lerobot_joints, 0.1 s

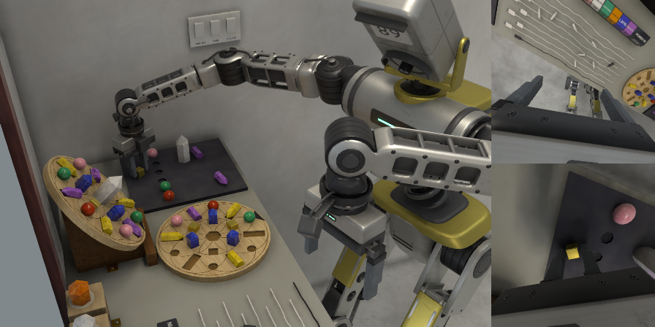R joints 72 74 -86 54 -86 76 -124, 401 -620 832, 0 0 -100, -97 -22 0, 31. L joints 128 38 -109 83 -62 99 -137, 470 210 1130, 0 0 -100, 0 -100 0, 110. Torso joints 386. Base. Camera 931 624 1728, -49 -67 -56, -80 60 -3
{"right_j1.pos": 71.6, "right_j2.pos": 73.7, "right_j3.pos": -86.0, "right_j4.pos": 53.5, "right_j5.pos": -85.9, "right_j6.pos": 76.2, "right_j7.pos": -123.9, "right_grip.pos": 28, "left_j1.pos": 127.7, "left_j2.pos": 37.7, "left_j3.pos": -109.2, "left_j4.pos": 83.2, "left_j5.pos": -61.7, "left_j6.pos": 98.6, "left_j7.pos": -137.3, "left_grip.pos": 100, "t1.pos": 386.3, "forward.pos": 0.0, "left.pos": 0.0, "turn_left.pos": 0.0}

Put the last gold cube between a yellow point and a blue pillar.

{"right_j1.pos": 71.6, "right_j2.pos": 73.7, "right_j3.pos": -86.0, "right_j4.pos": 53.5, "right_j5.pos": -85.9, "right_j6.pos": 76.2, "right_j7.pos": -123.9, "right_grip.pos": 0, "left_j1.pos": 127.7, "left_j2.pos": 37.7, "left_j3.pos": -109.2, "left_j4.pos": 83.2, "left_j5.pos": -61.7, "left_j6.pos": 98.6, "left_j7.pos": -137.3, "left_grip.pos": 100, "t1.pos": 386.3, "forward.pos": 0.0, "left.pos": 0.0, "turn_left.pos": 0.0}
